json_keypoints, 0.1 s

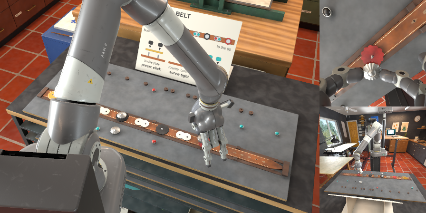R 364 -338 58, 0 0 -100, -89 -46 0, 27, tips 0 -28 158, 30 95 176, 0 22 160, -30 96 176. Base. Camera -344 -231 958, 69 5 -73, 7 -100 1
{"arm": {"points": [363.1, -337.6, 177.7, 384.5, -326.8, 57.8, 342.7, -348.7, 57.6], "thumb": [0.0, -28.0, 157.9], "index": [30.3, 94.8, 176.1], "middle": [0.0, 22.5, 159.8], "ring": [-30.3, 95.7, 176.3]}, "base": [0.0, 0.0, 0.000]}

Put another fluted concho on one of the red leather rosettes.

{"arm": {"points": [364.7, -340.2, 175.6, 379.4, -332.9, 55.7, 350.7, -348.0, 55.6], "thumb": [0.0, -23.6, 155.9], "index": [30.3, 94.6, 176.1], "middle": [0.0, 15.5, 156.8], "ring": [-30.3, 96.2, 175.7]}}
